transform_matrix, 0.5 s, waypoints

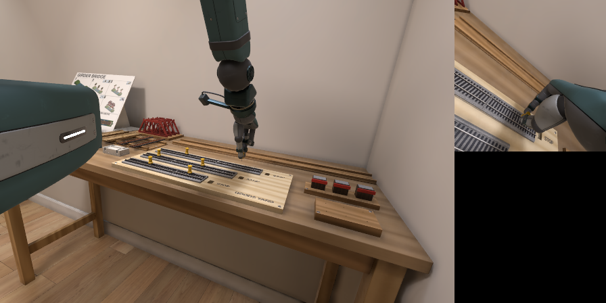R 361 495 60, 0 0 -100, 54 84 -1, 0, tips 15 37 124, 16 55 125, 6 45 63. Base. Camera 280 -81 226, 6 96 -27, 100 -4 8
matrix: -0.839 0.544 -0.003 0.361 0.544 0.839 -0.004 0.495 0.001 -0.005 -1.000 0.060; gripper: 0.000; thumb: 0.015 0.037 0.124; index: 0.016 0.055 0.125; middle: 0.006 0.045 0.063
base: 0.000 0.000 0.000

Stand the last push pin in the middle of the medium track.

matrix: -0.839 0.544 0.002 0.360 0.544 0.839 0.002 0.497 0.000 0.003 -1.000 0.051; thumb: 0.017 0.050 0.120; index: 0.018 0.043 0.121; middle: 0.006 0.044 0.063
